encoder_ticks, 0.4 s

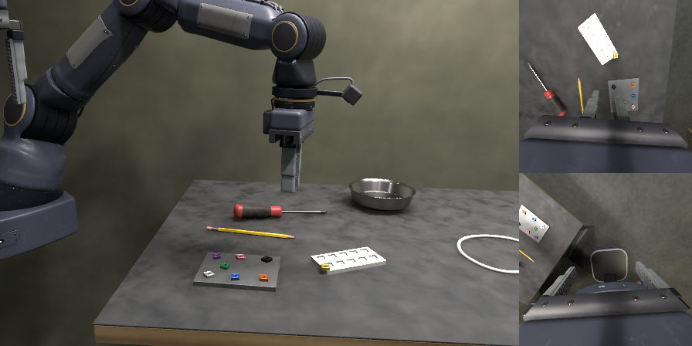R joints -34 34 9 69 -20 91 43, 446 14 1137, 0 0 -100, 0 -100 0, 110. L joints 16 40 -2 56 -18 79 16, 566 427 989, 0 0 -100, 51 -86 0, 24. Torso joints 504. Camera 1034 -63 1194, -71 64 -27, 67 75 2
1665,2431,2146,2833,1824,3087,2540,110,2232,2504,2021,2682,1846,2942,2225,24,504

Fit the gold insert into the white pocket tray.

1665,2430,2146,2834,1824,3087,2541,110,2250,2707,2006,2428,1869,2978,2285,24,504
